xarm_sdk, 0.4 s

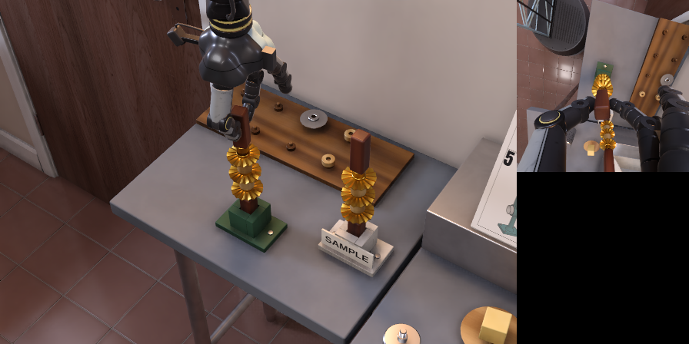R 535 -236 1122, -1 1 -100, 96 28 0, 19, tips 0 -23 175, 30 101 174, 0 19 178, -30 101 173. Camera -74 -903 1952, 48 50 -73, 68 -73 -6
arm.set_servo_cartesian([535.0, -235.8, 1121.8, -179.8, -0.5, 106.2])
arm.set_gripper_position(106)
arm.move_thumb(0.0, -23.1, 175.5)
arm.move_index(30.3, 100.9, 174.1)
arm.move_middle(0.0, 19.1, 177.6)
arm.move_ring(-30.3, 101.5, 173.2)

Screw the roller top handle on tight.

arm.set_servo_cartesian([534.5, -236.5, 1120.7, -179.8, -0.5, 63.3])
arm.set_gripper_position(22)
arm.move_thumb(0.0, -13.3, 172.2)
arm.move_index(30.3, 100.0, 174.6)
arm.move_middle(0.0, 4.5, 172.2)
arm.move_ring(-30.3, 95.0, 175.9)
